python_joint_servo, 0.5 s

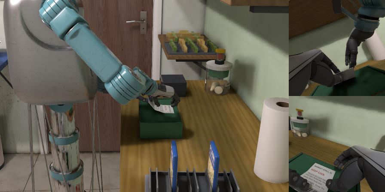R joints 44 36 -87 109 -5 -57 115, 426 -47 123, 18 48 -86, 98 -17 11, 44, tips 15 18 124, 21 76 125, 4 76 125. L joints -5 21 -51 102 99 31 -66, 369 9 120, 59 -46 -66, -75 -1 -66, 0, tips 16 -41 124, 17 -52 125, 7 -45 63. Torso joints 547. Base. Camera 62 -1384 702, 19 91 -37, 98 -20 1
right.servo_j([0.762, 0.621, -1.523, 1.896, -0.096, -0.989, 2.014])
right.gripper.move(0.044)
right.move_thumb(0.015, 0.018, 0.124)
right.move_index(0.021, 0.076, 0.125)
right.move_middle(0.004, 0.076, 0.125)
left.servo_j([-0.091, 0.359, -0.896, 1.774, 1.723, 0.538, -1.147])
left.gripper.move(0.000)
left.move_thumb(0.016, -0.041, 0.124)
left.move_index(0.017, -0.052, 0.125)
left.move_middle(0.007, -0.045, 0.063)
torso.move(0.547)
base.move(0.000, 0.000, 0.000)

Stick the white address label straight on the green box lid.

right.servo_j([0.729, 0.513, -1.518, 1.766, -0.135, -0.966, 2.022])
right.move_thumb(0.015, 0.017, 0.124)
left.servo_j([-0.087, 0.352, -0.915, 1.702, 1.612, 0.549, -1.022])
left.move_thumb(0.017, -0.048, 0.121)
left.move_index(0.018, -0.046, 0.122)
